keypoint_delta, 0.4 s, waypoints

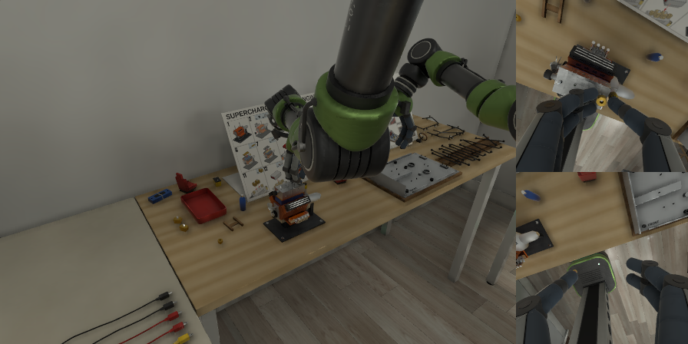R 352 410 856, 0 100 0, 95 0 30, 65, tips 0 -42 145, 12 40 146, -12 40 146. L 100 480 812, 0 100 1, 63 -1 78, 13, tips 0 16 146, 12 -14 147, -12 -14 147. Base. Camera 1421, -1 50 87, 100 3 0

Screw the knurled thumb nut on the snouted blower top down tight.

R500500500496500499504500501t500500500i500500500m500500500 L501504503494500486507499510t500494500i500508500m500506500 B500500500
